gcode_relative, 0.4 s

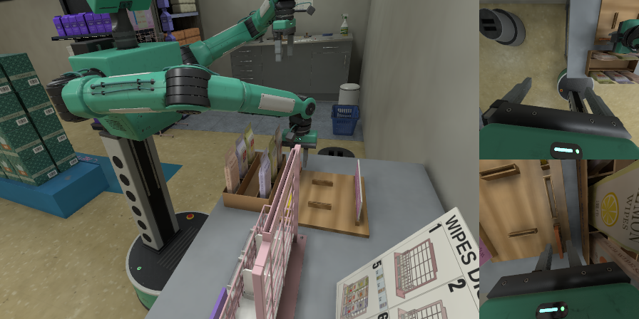R 640 114 75, 1 0 -100, -98 -18 -1, 29. L 496 350 393, 0 0 -100, 0 -100 0, 110. Base. Camera 875 -636 562, -46 72 -51, 87 49 -9

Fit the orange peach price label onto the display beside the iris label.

T1 G91 G1 X-0.5 Y0.0 Z-21.4
